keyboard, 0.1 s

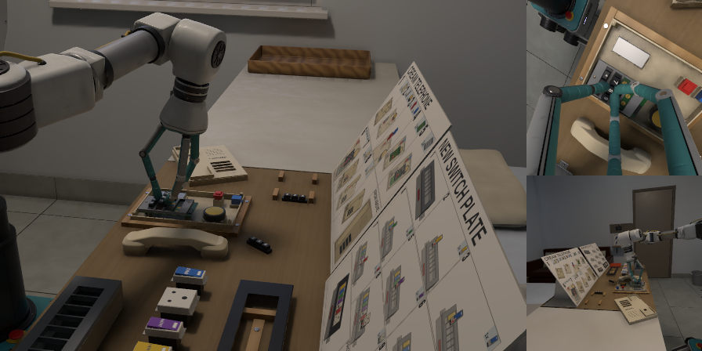R -170 472 984, -23 97 3, 96 24 -16, 5, tips 0 -15 199, 5 3 199, -4 3 199. Camera 1295, 1 40 92, 100 -2 0

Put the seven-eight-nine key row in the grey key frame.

> f1 x5
